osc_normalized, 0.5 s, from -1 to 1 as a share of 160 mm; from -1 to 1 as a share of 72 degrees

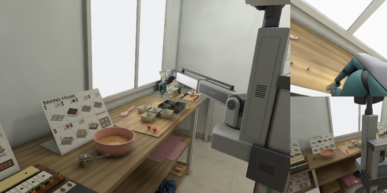R 844 -294 135, 0 0 -100, 100 -8 0, 0, tips 15 37 122, 16 60 122, 7 32 73, -8 28 66, -17 30 58. Base. Camera -259 1168 570, 65 -72 -25, -74 -68 4

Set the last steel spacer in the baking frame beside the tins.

[-0.443, -0.573, -0.002, -0.003, -0.004, 0.185, 1.00, 0.000, 0.000, 0.000, 0.000, 0.000, 0.000, 0.000, 0.005, -0.015, -0.002, 0.005, -0.012, -0.002, 0.004, -0.007, 0.000, 0.000, 0.000]
